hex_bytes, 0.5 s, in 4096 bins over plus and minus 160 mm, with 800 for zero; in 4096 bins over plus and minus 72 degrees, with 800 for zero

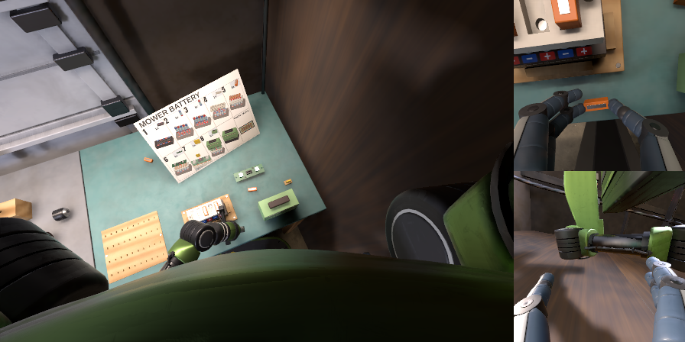R 229 519 -60, 3 -99 -13, 9 13 -99, 126, tips 0 -75 146, 12 74 147, -12 74 147. L -102 889 111, -4 99 11, 98 2 18, 33, tips 0 21 147, 12 -32 147, -12 -26 148. Base. Head -7 68. Camera 1794, 0 93 37, 100 0 0

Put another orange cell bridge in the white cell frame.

80080080080080080000080080080080080080080080080086D72F69C857992BEEDB4800800800800800800800800800800800800800800
